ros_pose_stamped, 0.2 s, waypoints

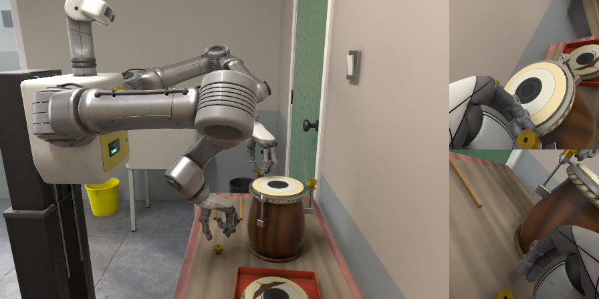R 423 -61 83, -1 0 -100, 88 47 -1, 39, tips 14 23 134, 26 78 135, 7 79 135, -11 44 71. L 549 70 237, 0 0 -100, -72 69 0, 21, tips 15 -31 134, 26 -68 135, 7 -70 134, -11 -47 60. Base. Camera 481 -928 595, -4 96 -28, 100 4 -1
right_pose: {position: {x: 0.4226, y: -0.0607, z: 0.0833}, orientation: {x: -0.515, y: -0.857, z: 0.003, w: 0.003}}
right_gripper: {position: 0.0394}
right_thumb: {thumb_x: 0.0141, thumb_y: 0.0231, thumb_z: 0.1340}
right_index: {index_x: 0.0256, index_y: 0.0785, index_z: 0.1351}
right_middle: {middle_x: 0.0071, middle_y: 0.0790, middle_z: 0.1350}
right_ring: {ring_x: -0.0106, ring_y: 0.0435, ring_z: 0.0713}
left_pose: {position: {x: 0.5491, y: 0.0698, z: 0.2370}, orientation: {x: 0.392, y: -0.920, z: -0.001, w: 0.002}}
left_gripper: {position: 0.0213}
left_thumb: {thumb_x: 0.0154, thumb_y: -0.0315, thumb_z: 0.1340}
left_index: {index_x: 0.0259, index_y: -0.0682, index_z: 0.1353}
left_middle: {middle_x: 0.0070, middle_y: -0.0698, middle_z: 0.1343}
left_ring: {ring_x: -0.0107, ring_y: -0.0467, ring_z: 0.0601}
base: {forward: 0.0000, left: 0.0000, turn_left: 0.000}

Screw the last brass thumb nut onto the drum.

right_pose: {position: {x: 0.4230, y: -0.0596, z: 0.0764}, orientation: {x: -0.517, y: -0.856, z: 0.001, w: 0.004}}
right_thumb: {thumb_x: 0.0139, thumb_y: 0.0232, thumb_z: 0.1340}
right_index: {index_x: 0.0268, index_y: 0.0780, index_z: 0.1355}
right_middle: {middle_x: 0.0070, middle_y: 0.0788, middle_z: 0.1352}
right_ring: {ring_x: -0.0106, ring_y: 0.0435, ring_z: 0.0708}
left_pose: {position: {x: 0.5494, y: 0.0696, z: 0.2371}, orientation: {x: 0.398, y: -0.917, z: -0.002, w: 0.002}}
left_gripper: {position: 0.0062}
left_thumb: {thumb_x: 0.0157, thumb_y: -0.0406, thumb_z: 0.1314}
left_index: {index_x: 0.0248, index_y: -0.0631, index_z: 0.1341}
left_middle: {middle_x: 0.0066, middle_y: -0.0680, middle_z: 0.1340}
left_ring: {ring_x: -0.0107, ring_y: -0.0468, ring_z: 0.0601}
base: {forward: -0.0001, left: -0.0001, turn_left: 0.000}
